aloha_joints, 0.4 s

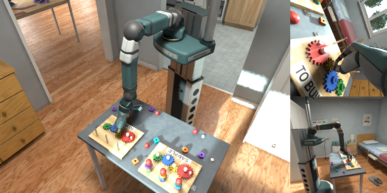R joints -16 75 101 -36 -27, 561 141 59, 17 -23 -96, 80 60 -1, 5, tips 16 32 125, 16 60 126, 7 44 66. Torso joints 859. Base. Camera 852 863 1020, -42 -61 -67, -82 57 -2
[-0.276, 1.306, 1.765, -0.625, -0.469, 0.05, 0.016, 0.032, 0.125, 0.016, 0.060, 0.126, 0.007, 0.044, 0.066, 0.859, 0.000, 0.000, 0.000]

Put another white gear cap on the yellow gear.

[-0.276, 1.300, 1.770, -0.623, -0.469, 0.18, 0.015, 0.020, 0.125, 0.015, 0.072, 0.126, 0.007, 0.044, 0.067, 0.859, 0.000, 0.000, 0.000]
